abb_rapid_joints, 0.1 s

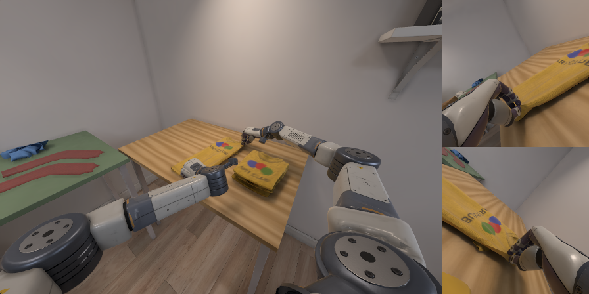R joints 67 74 -70 61 130 -33 -55, 651 -594 35, 44 6 -90, 87 22 44, 0, tips 14 40 125, 24 50 126, 3 51 126, -13 47 122, -28 49 109. L joints 80 -18 -93 74 18 -91 104, 569 -241 36, 45 -11 -88, -89 -14 -44, 0, tips 17 -44 121, 22 -58 125, 4 -55 124, -12 -52 121, -28 -54 109. Torso joints 529. Base. Head -36 32. Camera 123 -52 463, 69 -50 -52, -58 -81 0
T_ROB_R: MoveAbsJ [67.2,74.5,-70.1,61.5,130.5,-32.9,-54.9], vmax, fine, tool0;
T_ROB_R: g_MoveTo 0.0;
T_ROB_R: Set_thumb [14.3,39.8,125.1];
T_ROB_R: Set_index [23.9,50.1,125.7];
T_ROB_R: Set_middle [3.0,51.2,125.7];
T_ROB_R: Set_ring [-12.6,47.2,122.1];
T_ROB_R: Set_little [-27.8,48.9,109.2];
T_ROB_L: MoveAbsJ [80.4,-18.0,-92.8,74.4,17.5,-91.4,103.5], vmax, fine, tool0;
T_ROB_L: g_MoveTo 0.0;
T_ROB_L: Set_thumb [16.6,-44.4,121.5];
T_ROB_L: Set_index [21.5,-57.8,125.0];
T_ROB_L: Set_middle [4.4,-55.0,124.5];
T_ROB_L: Set_ring [-12.3,-52.0,121.2];
T_ROB_L: Set_little [-28.0,-54.0,109.0];
Set_torso [529.1];
Set_base [0.0,0.0,0.0];
Set_head [-35.6,31.5];

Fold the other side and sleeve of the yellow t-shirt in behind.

T_ROB_R: MoveAbsJ [67.1,75.1,-70.0,62.1,130.5,-33.0,-54.7], vmax, fine, tool0;
T_ROB_R: Set_thumb [17.2,62.8,116.0];
T_ROB_R: Set_index [19.2,37.2,120.6];
T_ROB_R: Set_middle [4.1,44.1,122.0];
T_ROB_R: Set_ring [-12.5,48.0,122.0];
T_ROB_L: MoveAbsJ [80.5,-18.1,-92.6,74.9,17.6,-91.9,103.5], vmax, fine, tool0;
T_ROB_L: g_MoveTo 0.2;
T_ROB_L: Set_thumb [17.0,-54.2,117.3];
T_ROB_L: Set_index [20.6,-47.3,121.0];
T_ROB_L: Set_middle [4.7,-52.5,122.8];
T_ROB_L: Set_ring [-12.3,-51.9,121.2];
T_ROB_L: Set_little [-27.9,-54.0,109.0];
Set_base [0.0,0.1,0.0];
Set_head [-35.4,31.5];
